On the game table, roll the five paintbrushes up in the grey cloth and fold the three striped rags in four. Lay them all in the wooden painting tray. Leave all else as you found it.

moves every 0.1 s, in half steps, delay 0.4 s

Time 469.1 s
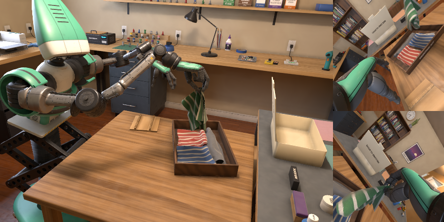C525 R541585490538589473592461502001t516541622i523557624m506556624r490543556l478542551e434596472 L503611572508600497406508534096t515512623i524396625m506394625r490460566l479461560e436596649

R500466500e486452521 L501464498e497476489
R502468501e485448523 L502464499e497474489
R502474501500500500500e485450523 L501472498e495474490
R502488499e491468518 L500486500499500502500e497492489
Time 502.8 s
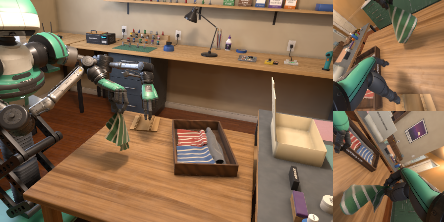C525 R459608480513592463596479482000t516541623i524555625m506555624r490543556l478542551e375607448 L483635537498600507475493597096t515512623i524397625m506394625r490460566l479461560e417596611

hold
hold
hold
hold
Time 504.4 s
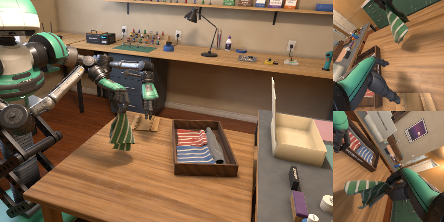C525 R459608480513592463596479482001t517544623i522565626m506555624r490543556l478542551e375606449 L483634538498600507474493596096t515512623i524397625m506394625r490460566l479461560e417595611

hold
hold
hold
hold
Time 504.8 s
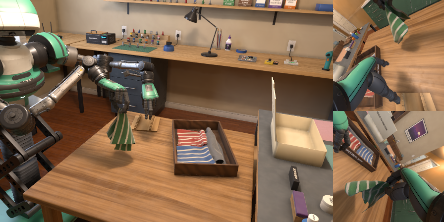C525 R459608480513592463596479482002t517544622i521567626m506555624r490543556l478542551e375606449 L483634538498600507474493596096t515512623i524397625m506394625r490460566l479461560e417595611

hold
hold
hold
hold
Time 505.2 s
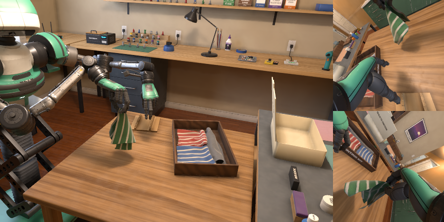C525 R459608480513592463596479482002t517544622i521567625m506555624r490543556l478542551e375606449 L483634538498600507474493596096t515512623i524397625m506394625r490460566l479461560e417595611

hold
hold
R502508499501494498500
R507520496502488499500
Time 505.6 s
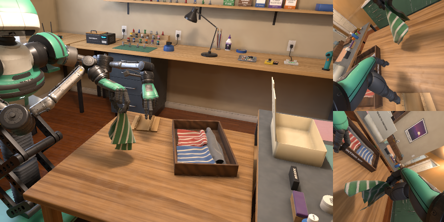C525 R459608480513592463596479482002t517544622i521567625m506555624r490543556l478542551e375606449 L483634538498600507474493596096t515512623i524397625m506394625r490460566l479461560e417595611

R510532495504480499500
R512536493505476497500
R514540494506474495500
R512540493506474495500
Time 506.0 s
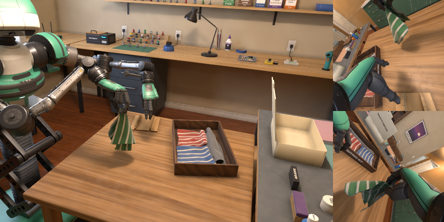C525 R460610480515592464596478485002t517544622i521567625m506555624r490543556l478542551e375607448 L483634538498600507474493596096t515512623i524397625m506394625r490460566l479461560e417595611

R507542492507474496500
R500542485507476496500
R489540482506480493500
R477536479506484493500
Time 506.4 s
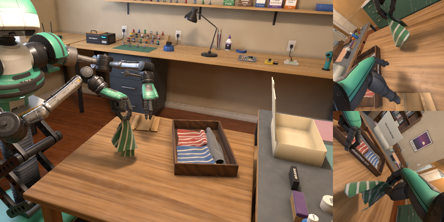C525 R463616479521593469597477498002t517544622i521567625m506555624r490543556l478542551e370611444 L483634538498600507474493596096t515512623i524397625m506394625r490460566l479461560e417595611

R471534477506486493500
R469532476506486493500
R469532478506486495500
R469534476506488495500e446508463
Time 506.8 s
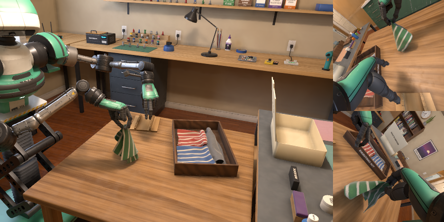C525 R463626477530593478595473515002t518544622i521567625m506555624r490543556l478542551e362617437 L483634538498600507474493596096t515512623i524397625m506394625r490460566l479461560e417595611

R469534476508488494500
R469534476508490494500
R469532478507492496500
R469530478506492495500
